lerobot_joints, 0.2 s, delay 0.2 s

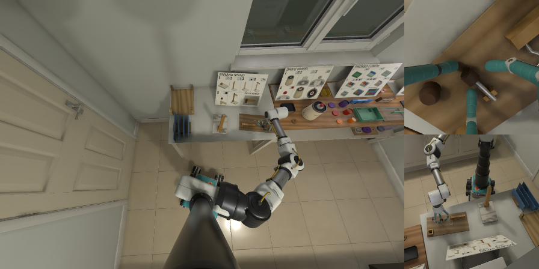R joints 62 37 -70 66 66 -76 -4, 705 -334 26, 10 2 -99, 85 51 10, 43, tips 0 -28 200, 24 14 200, -24 14 200. Torso joints 399. Base. Camera 44 10 1139, 34 12 -93, 33 -94 -1
{"j1.pos": 61.5, "j2.pos": 36.7, "j3.pos": -69.7, "j4.pos": 65.9, "j5.pos": 66.3, "j6.pos": -76.2, "j7.pos": -4.1, "grip.pos": 24, "thumb_x.pos": 0.0, "thumb_y.pos": -27.7, "thumb_z.pos": 199.9, "index_x.pos": 23.9, "index_y.pos": 14.2, "index_z.pos": 199.6, "middle_x.pos": -23.9, "middle_y.pos": 13.8, "middle_z.pos": 199.6, "t1.pos": 399.4, "forward.pos": 0.0, "left.pos": 0.0, "turn_left.pos": 0.0}

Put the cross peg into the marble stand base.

{"j1.pos": 61.3, "j2.pos": 36.6, "j3.pos": -69.7, "j4.pos": 65.5, "j5.pos": 66.1, "j6.pos": -75.8, "j7.pos": -4.3, "grip.pos": 19, "thumb_x.pos": 0.0, "thumb_y.pos": -21.5, "thumb_z.pos": 199.8, "index_x.pos": 19.9, "index_y.pos": 11.2, "index_z.pos": 199.6, "middle_x.pos": -20.0, "middle_y.pos": 10.8, "middle_z.pos": 199.6, "t1.pos": 399.4, "forward.pos": 0.0, "left.pos": 0.0, "turn_left.pos": 0.0}
